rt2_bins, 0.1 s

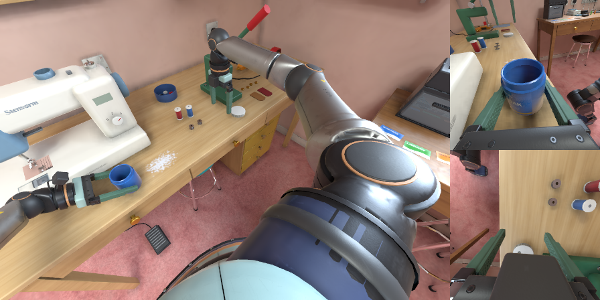R 518 -434 857, -2 1 -100, 100 0 -2, 80. L 507 -17 788, -16 -92 -37, -99 17 0, 68. Camera 95 -52 1284, 45 -43 -78, -69 -72 0

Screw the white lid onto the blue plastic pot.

0 129 107 123 128 128 128 0 128 128 128 128 128 128 69
